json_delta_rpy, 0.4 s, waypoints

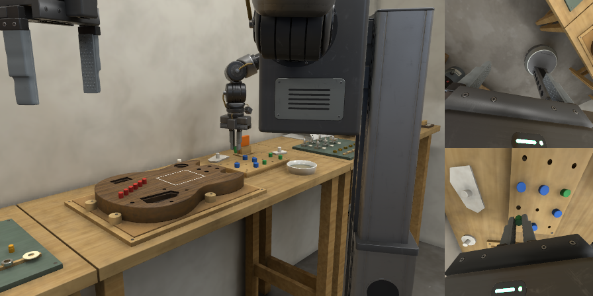R 328 -574 84, 0 0 -100, -98 21 0, 14. L 321 460 403, 0 0 -100, 0 -100 0, 110. Base. Camera 33 863 443, 23 -94 -24, -97 -23 -1

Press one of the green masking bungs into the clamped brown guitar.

{"right": {"position": {"x": 25.1, "y": 87.1, "z": 38.0}, "rotation": {"roll": -0.1, "pitch": 0.0, "yaw": 0.2}, "grip": 0.07}, "left": {"position": {"x": 0.4, "y": 0.6, "z": -0.3}}, "base": {"forward": 0.0, "left": 0.0, "turn_left": -0.1}}
